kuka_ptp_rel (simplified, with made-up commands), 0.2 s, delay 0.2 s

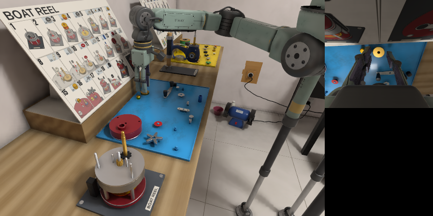R joints 72 92 -84 103 -87 95 -131, 698 -174 44, 0 0 -100, -31 -95 0, 41. Torso joints 619. Camera 586 512 387, 5 -84 -55, -100 -6 1

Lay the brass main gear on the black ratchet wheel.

PTP_REL {A1 0.04, A2 -0.41, A3 -0.56, A4 0.06, A5 -0.53, A6 -0.45, A7 -0.04}
